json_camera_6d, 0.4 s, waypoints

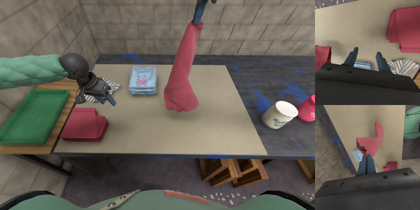R 126 -275 439, -1 44 90, -4 90 -44, 3. L -225 -14 626, 25 55 80, -92 -12 37, 53. Base. Head 0 52. Camera 1520, 0 -62 -79
{"right": {"position": [0.126, -0.275, 0.439], "rotation": [0.999, 0.045, -0.011, -0.045, 0.899, -0.437], "gripper": 0.003}, "left": {"position": [-0.225, -0.014, 0.626], "rotation": [-0.302, 0.826, -0.476, -0.921, -0.124, 0.370], "gripper": 0.053}, "base": [0.000, 0.000, 0.000], "head": [-0.001, 0.899]}

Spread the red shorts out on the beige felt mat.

{"right": {"position": [0.128, -0.276, 0.438], "rotation": [0.981, -0.163, 0.101, 0.191, 0.873, -0.448], "gripper": 0.005}, "left": {"position": [-0.209, -0.027, 0.629], "rotation": [-0.422, 0.829, -0.367, -0.826, -0.184, 0.533], "gripper": 0.056}, "base": [0.000, 0.000, 0.000], "head": [-0.001, 0.899]}
